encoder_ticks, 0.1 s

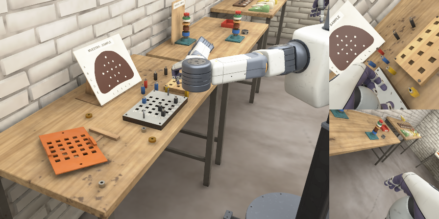R joints 118 74 -73 128 -94 113 -106, 398 -341 328, 0 0 -100, 88 -48 0, 96, tips 15 -12 123, 21 106 124, 4 106 125, -13 107 122, -28 104 102. L joints 72 89 -76 130 53 -74 72, 451 406 95, 0 1 -100, -90 -44 0, 13, tips 15 -27 125, 15 -67 126, 7 -43 74, -10 -40 66, -21 -39 59. Torso joints 655. Base. Camera -732 1107 726, 77 -40 -49, -46 -89 0
3394,2894,1216,3507,974,3338,847,96,15,-12,123,21,106,124,4,106,125,-13,107,122,-28,104,102,2873,3064,1186,3524,2646,1203,2867,13,15,-27,125,15,-67,126,7,-43,74,-10,-40,66,-21,-39,59,655,0,0,2048

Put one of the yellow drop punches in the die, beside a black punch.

3395,2895,1217,3508,975,3339,848,96,15,-12,123,21,106,124,4,106,125,-13,107,122,-28,104,102,2861,2999,1186,3519,2620,1182,2893,13,15,-27,125,15,-67,126,6,-43,73,-10,-40,65,-21,-39,59,655,0,0,2048
